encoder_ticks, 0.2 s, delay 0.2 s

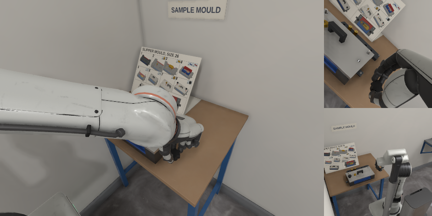R joints 25 -14 133 26 42 -73, 483 -95 105, -1 0 -100, 98 20 -1, 27, tips 22 42 176, 34 89 178, 9 92 178, -14 60 80, -31 59 72. Torso joints 386. Base. Camera 226 -292 525, 60 54 -59, 64 -77 -6
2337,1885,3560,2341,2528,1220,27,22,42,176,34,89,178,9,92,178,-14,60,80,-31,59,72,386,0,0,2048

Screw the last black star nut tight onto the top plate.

2227,1913,3484,2303,2605,1195,12,22,50,174,33,85,177,8,88,176,-14,60,79,-30,59,72,386,0,0,2048
